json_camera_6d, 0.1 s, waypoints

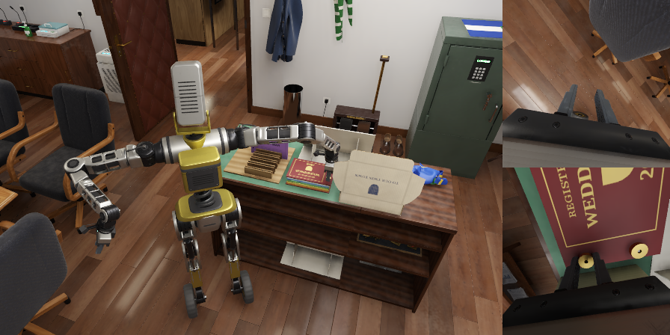R 427 54 1970, 3 78 63, 31 -61 73, 25. L -651 338 1516, -44 74 51, -34 -66 68, 33. Base. Camera 2170, -2 -78 -63
{"right": {"position": [0.427, 0.054, 1.970], "rotation": [-0.949, -0.179, 0.259, 0.314, -0.605, 0.732], "gripper": 0.025}, "left": {"position": [-0.651, 0.338, 1.516], "rotation": [-0.835, -0.125, -0.536, -0.335, -0.656, 0.676], "gripper": 0.033}, "base": [0.000, 0.000, 0.000]}

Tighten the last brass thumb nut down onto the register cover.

{"right": {"position": [0.427, 0.055, 1.970], "rotation": [-0.859, -0.305, 0.412, 0.512, -0.552, 0.658], "gripper": 0.000}, "left": {"position": [-0.650, 0.338, 1.516], "rotation": [-0.833, -0.120, -0.541, -0.341, -0.658, 0.672], "gripper": 0.033}, "base": [-0.001, 0.000, -0.001]}
